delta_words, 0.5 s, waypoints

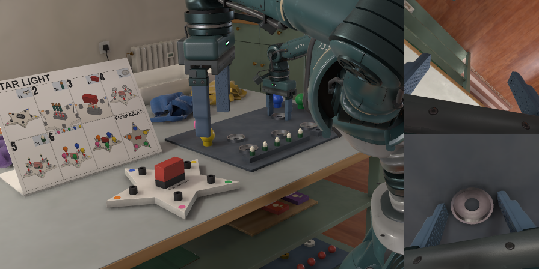R 232 542 1779, 0 100 0, -64 0 77, 70. L 5 234 777, 0 100 0, -26 0 -97, 110. Base. Camera 562, -2 32 95, 100 5 0

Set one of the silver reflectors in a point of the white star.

R up 1 close 26 B500500500
